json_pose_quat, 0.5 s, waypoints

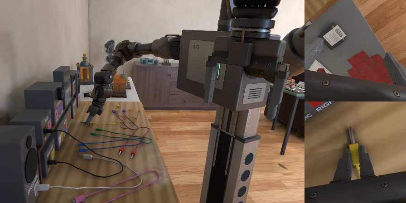R 454 -552 15, 36 -25 -90, -60 -80 -1, 14. L 414 397 414, 0 0 -100, -34 94 0, 110. Base. Camera 768 669 534, -49 -82 -29, -86 50 6
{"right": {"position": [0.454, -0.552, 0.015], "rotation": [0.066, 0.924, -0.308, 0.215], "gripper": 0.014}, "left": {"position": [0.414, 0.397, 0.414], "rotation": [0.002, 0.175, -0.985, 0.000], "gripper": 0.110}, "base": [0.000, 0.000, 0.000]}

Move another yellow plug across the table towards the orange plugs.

{"right": {"position": [0.434, -0.544, 0.056], "rotation": [0.096, 0.880, -0.419, 0.202], "gripper": 0.000}}
